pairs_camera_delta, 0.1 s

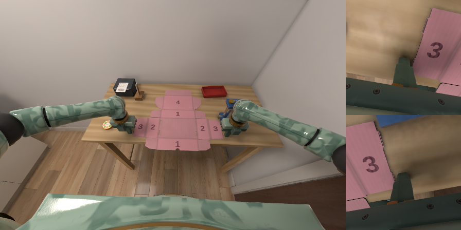R 290 105 645, 1 61 80, 100 2 -3, 0. L -237 90 656, 1 60 80, 100 2 -3, 0. Base. Head 2 53. Camera 1410, 0 -60 -80

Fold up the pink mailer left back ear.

R: position x=+0 y=+4 z=+4 rotation rx=-0.1 ry=+0.1 rz=+0.0 | L: position x=+0 y=+3 z=+5 rotation rx=-0.1 ry=+0.0 rz=+0.0 | base forward=+0 left=+0 turn_left=+0.0
